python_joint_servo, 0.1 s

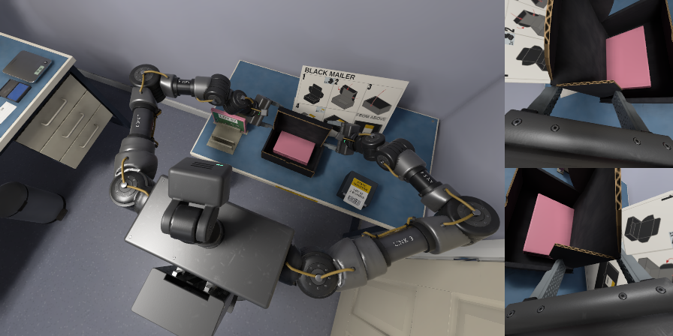R joints 103 54 -116 109 -24 5 30, 585 -211 176, 38 65 -66, 74 21 64, 81. L joints 88 31 -93 110 -39 -18 -136, 580 21 176, 41 -63 -66, -75 18 -64, 81. Torso joints 768. Base. Camera 51 -117 1023, 31 15 -94, 39 -92 -2
right.servo_j([1.791, 0.941, -2.025, 1.905, -0.422, 0.095, 0.517])
right.gripper.move(0.081)
left.servo_j([1.540, 0.546, -1.630, 1.914, -0.676, -0.310, -2.372])
left.gripper.move(0.081)
torso.move(0.768)
base.move(0.000, 0.000, 0.000)

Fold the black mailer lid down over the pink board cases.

right.servo_j([1.789, 0.949, -2.024, 1.916, -0.418, 0.094, 0.511])
left.servo_j([1.538, 0.548, -1.630, 1.911, -0.672, -0.293, -2.391])
left.gripper.move(0.080)
